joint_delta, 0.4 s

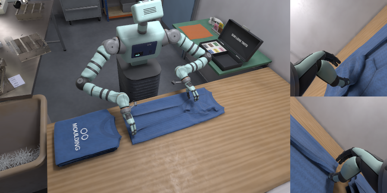R joints 47 60 -43 109 29 -65 86, 622 -245 36, 42 0 -91, 91 0 42, 40, tips 13 13 104, 18 65 105, 3 66 105. L joints 48 59 -51 132 32 -108 119, 528 211 64, 47 10 -88, -86 -18 -48, 50, tips 13 -8 104, 18 -71 105, 3 -71 106. Torso joints 175. Base. Camera 1154 -393 985, -61 25 -75, 34 94 3

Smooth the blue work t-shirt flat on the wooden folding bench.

R536499491490586465477501t500500500i499501500m500500500 L568576498483588688368503t500501500i500499500m500499500 B500500500
